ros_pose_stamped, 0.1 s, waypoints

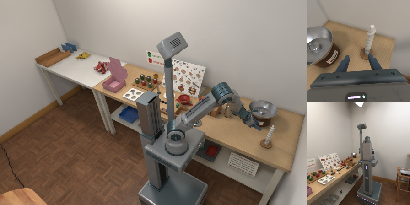R 459 449 929, 64 36 -67, 49 -87 1, 58. Base. Camera 560 -749 2069, -51 58 -64, 80 59 -10
pose: {position: {x: 0.4590, y: 0.4495, z: 0.9287}, orientation: {x: -0.884, y: -0.236, z: -0.391, w: 0.100}}
gripper: {position: 0.0580}
base: {forward: 0.0000, left: 0.0000, turn_left: 0.000}

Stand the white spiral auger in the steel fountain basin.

pose: {position: {x: 0.4777, y: 0.4321, z: 0.9245}, orientation: {x: -0.884, y: -0.215, z: -0.404, w: 0.098}}
base: {forward: 0.0003, left: 0.0000, turn_left: -0.001}
